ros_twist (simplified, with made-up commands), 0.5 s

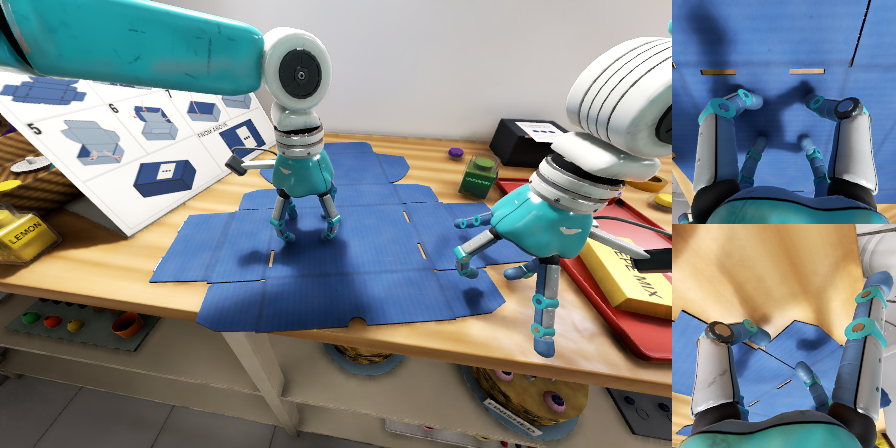R 351 -197 16, 0 14 -99, -7 99 14, 40, tips 0 -27 112, 93 0 111, 0 27 111, -93 0 111. L 456 44 15, 0 -1 -100, 66 75 -1, 62, tips 0 38 123, 38 0 123, 0 -38 123, -37 0 123. Base. Head 0 41. Camera 158 0 274, 75 0 -66, 0 -100 0

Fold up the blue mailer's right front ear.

right_twist: {linear: {x: 0.004, y: 0.000, z: -0.002}, angular: {x: 0.00, y: 0.00, z: 0.00}}
right_gripper: {position: 0.040}
right_thumb: {thumb_x: 0.000, thumb_y: 0.000, thumb_z: 0.000}
right_index: {index_x: 0.000, index_y: 0.000, index_z: 0.000}
right_middle: {middle_x: 0.000, middle_y: 0.000, middle_z: 0.000}
right_ring: {ring_x: 0.000, ring_y: 0.000, ring_z: 0.000}
left_twist: {linear: {x: 0.000, y: 0.000, z: 0.000}, angular: {x: 0.00, y: 0.00, z: 0.00}}
left_gripper: {position: 0.063}
left_thumb: {thumb_x: 0.000, thumb_y: 0.000, thumb_z: 0.000}
left_index: {index_x: -0.003, index_y: 0.000, index_z: 0.003}
left_middle: {middle_x: 0.000, middle_y: 0.000, middle_z: 0.000}
left_ring: {ring_x: -0.004, ring_y: 0.000, ring_z: -0.001}
cmd_vel: {linear: {x: 0.000, y: 0.000}, angular: {z: 0.000}}
head: {pan: 0.00, tilt: 0.00}
